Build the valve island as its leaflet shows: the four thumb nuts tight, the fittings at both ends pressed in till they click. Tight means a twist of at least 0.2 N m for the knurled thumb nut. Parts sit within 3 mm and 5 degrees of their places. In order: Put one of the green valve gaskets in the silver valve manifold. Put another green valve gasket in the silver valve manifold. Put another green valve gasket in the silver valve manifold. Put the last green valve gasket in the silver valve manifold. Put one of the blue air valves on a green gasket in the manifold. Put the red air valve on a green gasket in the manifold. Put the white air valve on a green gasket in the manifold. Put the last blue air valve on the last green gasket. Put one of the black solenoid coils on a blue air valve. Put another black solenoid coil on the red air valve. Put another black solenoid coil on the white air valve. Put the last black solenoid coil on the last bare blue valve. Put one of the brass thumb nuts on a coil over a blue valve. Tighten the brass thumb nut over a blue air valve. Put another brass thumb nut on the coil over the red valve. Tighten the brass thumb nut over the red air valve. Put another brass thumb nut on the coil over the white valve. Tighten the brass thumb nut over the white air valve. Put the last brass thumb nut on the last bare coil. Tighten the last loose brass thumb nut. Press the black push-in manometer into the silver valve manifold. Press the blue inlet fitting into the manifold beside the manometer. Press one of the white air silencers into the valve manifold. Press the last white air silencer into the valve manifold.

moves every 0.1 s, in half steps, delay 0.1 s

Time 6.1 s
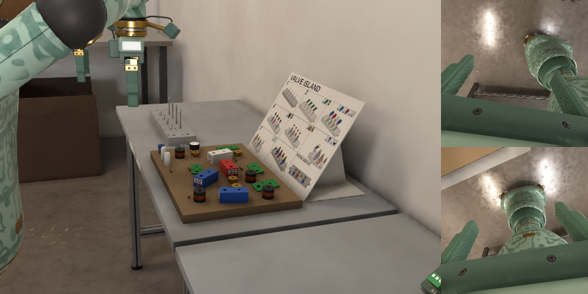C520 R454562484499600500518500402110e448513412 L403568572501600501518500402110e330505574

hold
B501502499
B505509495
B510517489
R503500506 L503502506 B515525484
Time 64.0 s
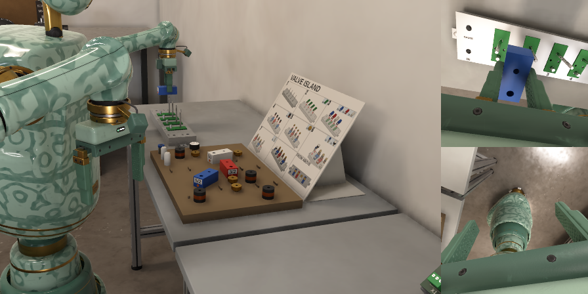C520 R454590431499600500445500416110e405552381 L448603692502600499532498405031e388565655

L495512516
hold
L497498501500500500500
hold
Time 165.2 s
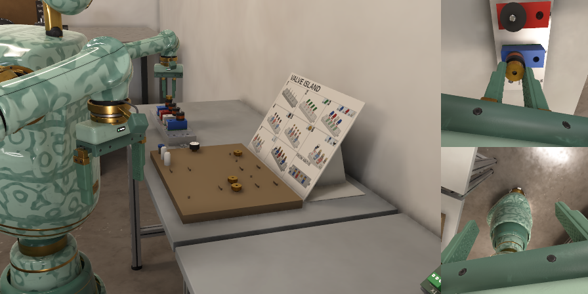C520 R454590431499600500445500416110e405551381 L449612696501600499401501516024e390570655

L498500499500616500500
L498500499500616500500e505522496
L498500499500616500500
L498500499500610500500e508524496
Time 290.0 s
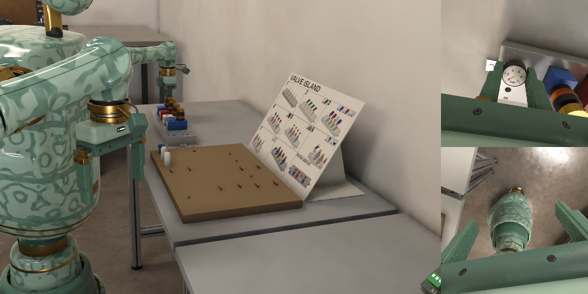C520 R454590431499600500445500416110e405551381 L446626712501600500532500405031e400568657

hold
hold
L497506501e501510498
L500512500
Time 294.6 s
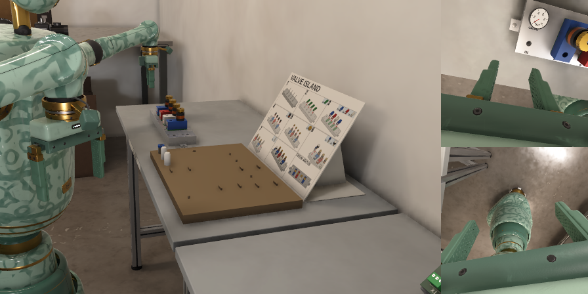C520 R435589432499600500445500417110e386551382 L428605714501600500532499405044e384564659

hold
hold
L500498486500500500491
L509500465
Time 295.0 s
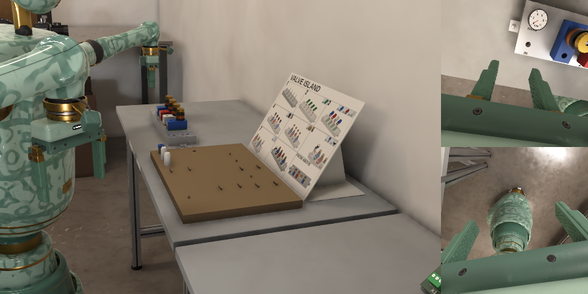C520 R435590432499600500445500417110e386551382 L428605713501600500532499405044e383564658

L514500435
L517500408
L519500391e453516491
L524500379e462512492
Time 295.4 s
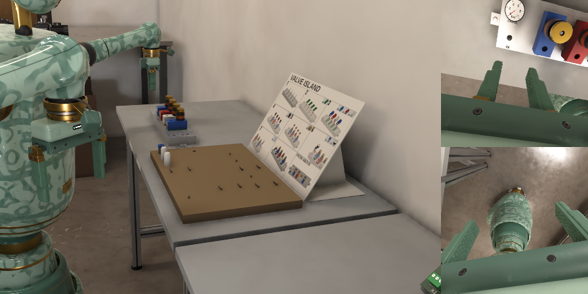C520 R436590432499600500445500417110e386550382 L432605698500600501532501405035e373568657

L525502375e468500494
L523502374e481494497
L523500374e494486501
L525502375e505486503
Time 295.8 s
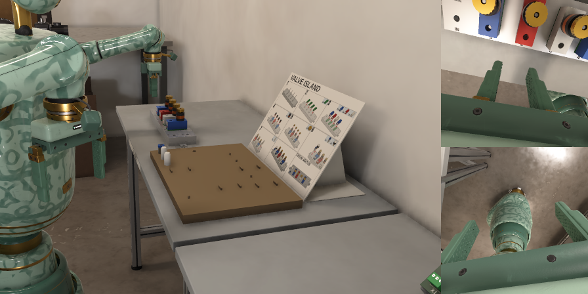C520 R436590432499600500445500417110e386551382 L437605671501600501532501405035e368567656

L526502376e517486507
L525500375e531486508
L525500375e544484510
L525504375e556482510
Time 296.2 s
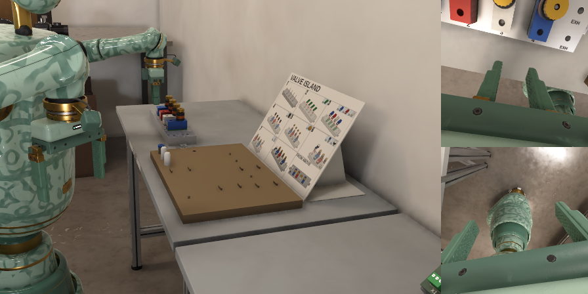C520 R436590432499600500445500417110e386551382 L442606647500600501532501405035e372564657

L525512375
L525518375
L523526377497498498500
L523532381
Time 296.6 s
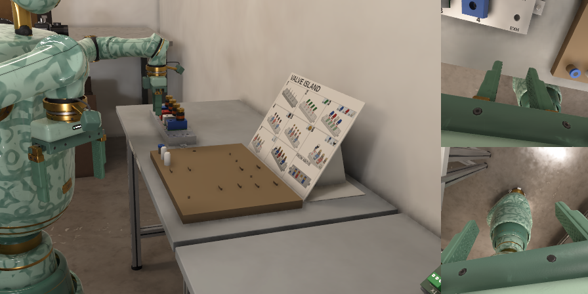C520 R436590432499600500445500417110e386551382 L449609617500600501532501405035e393558658

L520534389
L518534399
L514526428
L508516455e549490480
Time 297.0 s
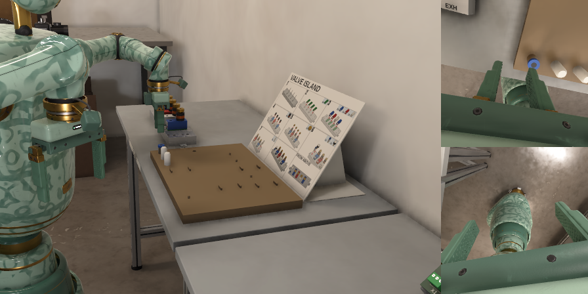C520 R436590432499600500445500417110e386551382 L453616594501600501533500405035e415557654

L502506479e521492490
L502500494
L500500500
hold
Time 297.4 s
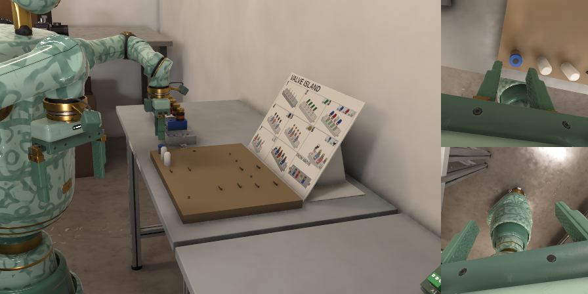C520 R436590432499600500445500417110e386551382 L454618590501600500533499405035e417556652

L500500500
L503510499
L503522499
L503536499
